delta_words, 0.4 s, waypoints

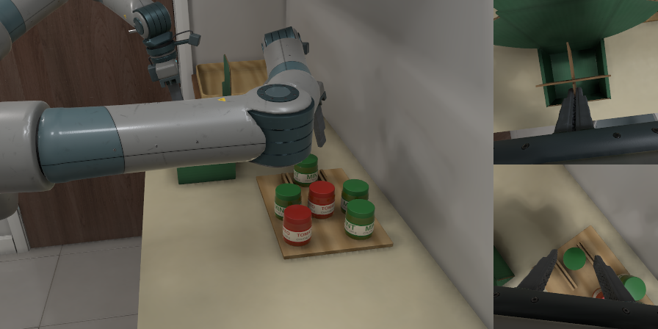R 129 496 1065, 24 91 33, 81 0 -59, 72. L -171 491 1169, 20 98 3, 16 0 -99, 2. Base. Camera 1455, -1 47 88, 100 2 0

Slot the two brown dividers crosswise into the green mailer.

R down 9 near 1 tipaway 0 L right 12 down 9 away 2 tipaway 0 close 2 B500500500
